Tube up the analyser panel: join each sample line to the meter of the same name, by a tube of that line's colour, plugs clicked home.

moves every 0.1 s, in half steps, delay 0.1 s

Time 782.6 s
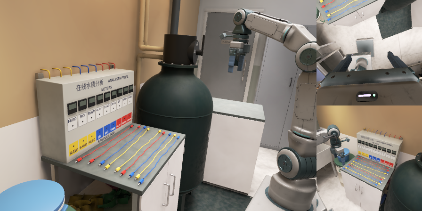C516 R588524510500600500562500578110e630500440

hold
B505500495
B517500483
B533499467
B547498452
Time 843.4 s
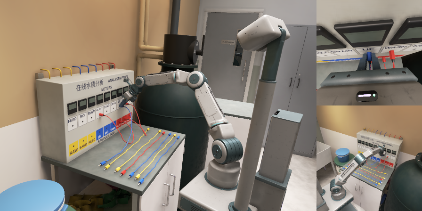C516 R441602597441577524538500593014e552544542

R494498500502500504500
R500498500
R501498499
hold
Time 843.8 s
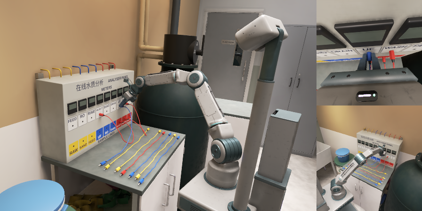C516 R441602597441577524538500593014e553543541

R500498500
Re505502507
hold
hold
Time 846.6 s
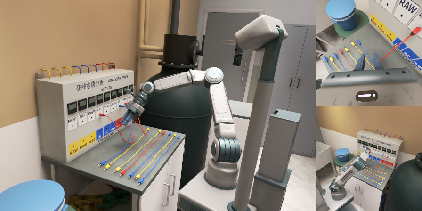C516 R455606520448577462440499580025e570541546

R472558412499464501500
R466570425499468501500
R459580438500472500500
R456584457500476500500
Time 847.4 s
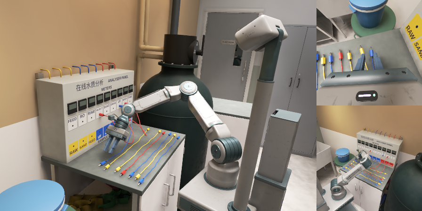C516 R441634497466577445415500553025e543562553

R493512499
hold
R500500500
hold
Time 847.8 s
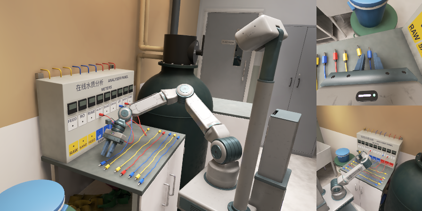C516 R439638496467577445414500551025e539565553

R500500500
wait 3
R498514496
R494528492
R494532489
R494526492
R495520490
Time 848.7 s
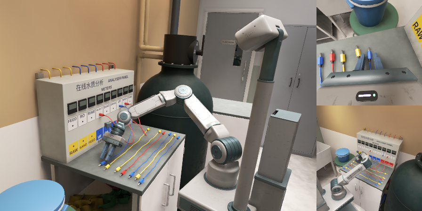C516 R438643495467577445414500551025e537568553

R494518492
R497512494
hold
hold
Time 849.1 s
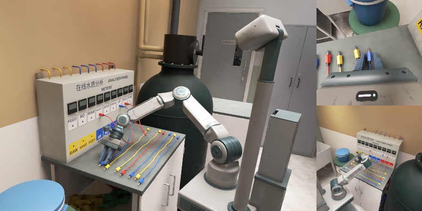C516 R437646493467577445414500551025e535569553

R500498500500500500475
hold
hold
R501500501
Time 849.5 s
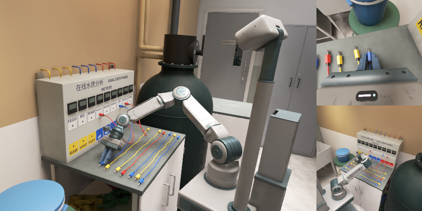C516 R437646493467577445414500551014e535569553

hold
hold
hold
R507480498500502500500
R513456498501504501500
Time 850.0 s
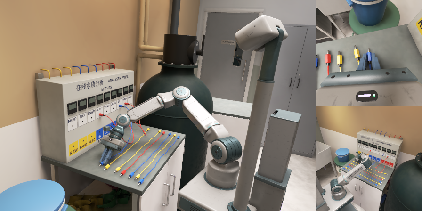C516 R438645493467577445414500552014e536568553

R517430505503514500500
R516416515503524497500
R512414525504534496500
R507420531506538497500
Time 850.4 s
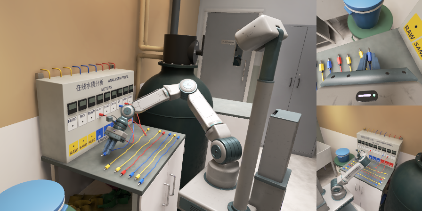C516 R441631495461578451421500562014e542558549

R504426534504538498500
R503432535504538498500
R502436537506538500500
R499440537507538501500
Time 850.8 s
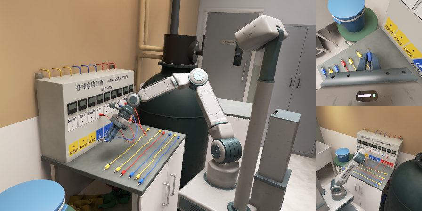C516 R442614503450580468444498583014e554538535

R499444537509538502500
R499450540509540502500
R496456540509540502500
R496460540510538504500
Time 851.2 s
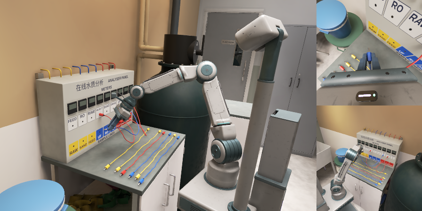C516 R441604511442581488470492595014e559528520

R495464541512536505500
R493468540513536507500
R492474541514536505500
R491480543516536504500
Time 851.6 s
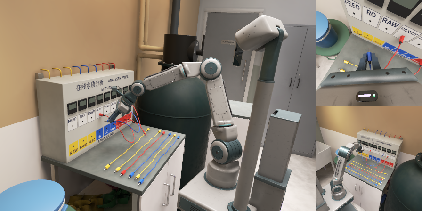C516 R440597520439578510495483598014e559523506

R491488546517536505500
R488500549517536505500
R484528553516534504500
R478558556513532501500
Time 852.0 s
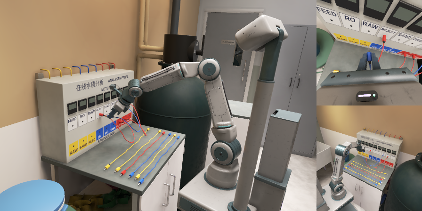C516 R438596528441575532518473595014e556523501

R478582553507524501500
R479594546503516500500
R483598542500510500500
R483594539500508500500e440536518
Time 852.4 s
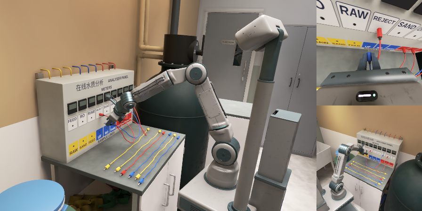C516 R432616540448573544533469589014e540530503

R487576529500508500500e451532515
R490552520
R495528512
R499512507500502500500
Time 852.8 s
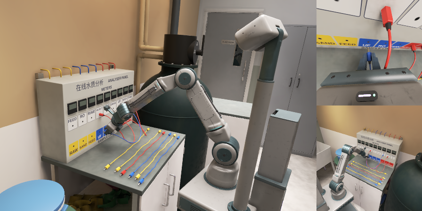C516 R430629544449573546536469588014e532536505

R500504503
hold
hold
hold
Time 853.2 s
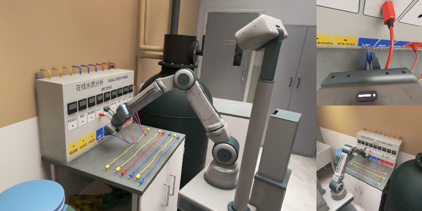C516 R430629545450573547536469588014e531536505

hold
hold
hold
hold
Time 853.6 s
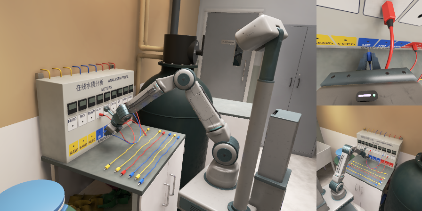C516 R430629545450573546536469588014e531536505

R486502506501502501500
R474502511
R467502513
R471500511
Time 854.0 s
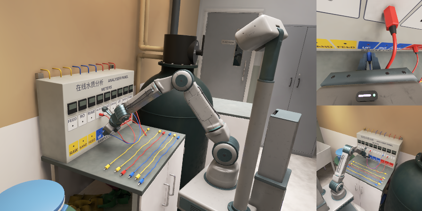C516 R425630546450572547537469587014e528539506

R475500510
R478500509
R475500510501496501500
R472500510
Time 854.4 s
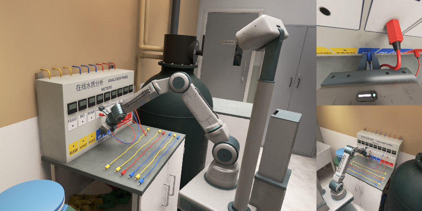C516 R422630548450573547537468587014e526541508

R472500510
R469500510502496504500
hold
hold
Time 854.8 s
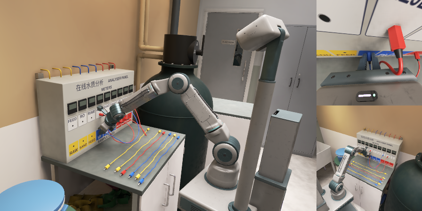C516 R421630548451573547536468587014e525542509

R485500505500498506500
R492500503500500506500
R497498500
R500498500500502503500
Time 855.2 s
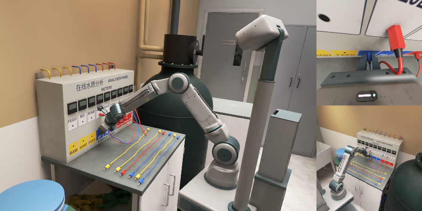C516 R421630548450573547537469587014e525542508

R500498500
R501498501
hold
R501498501
R501498501500500500511
hold
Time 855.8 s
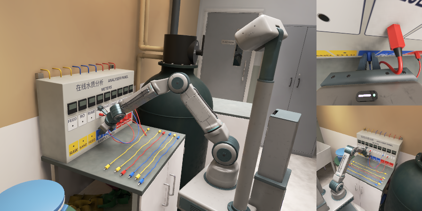C516 R421630548450572547538469587019e526541508

R503496497
R511484488
R523468478499500501500
R538444464493496505500
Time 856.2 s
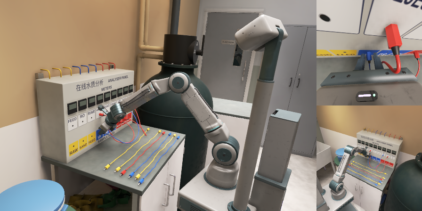C516 R423627547450572547538469587025e529539507

R549430453486490506500
R556422448480486507500
R557422447475482507500
R554430444475476507500
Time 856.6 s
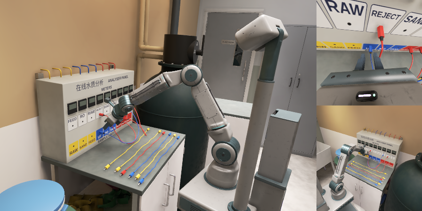C516 R433613537443574536532480593025e547527506

R550440443478470504500
R543458441482466502500
R534474445486464501500
R529488448490460499500
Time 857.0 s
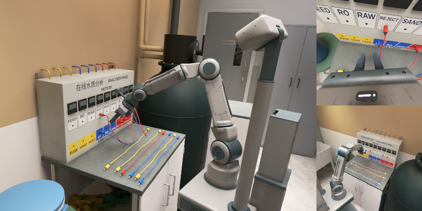C516 R443601526436576512512495599025e563523510

R525496449491460498500
R521502454493460499500
R519506455496460499500
R518510457497458500500
